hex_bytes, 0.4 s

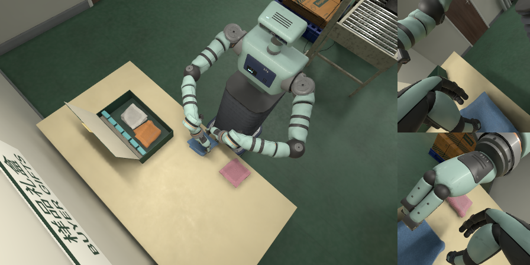R 108 1132 429, -6 100 5, 73 8 -68, 38, tips 13 14 105, 18 65 106, 3 65 105. L 163 1132 487, -5 100 5, 72 8 -69, 39, tips 13 -14 105, 17 -65 105, 4 -65 105. Base. Camera 1257, 7 91 41, 100 -7 0

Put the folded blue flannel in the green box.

7EE7E98067F88048008698008008008008008008008008007F47EB8077F88048008698008008008008008008008008007BA86B800
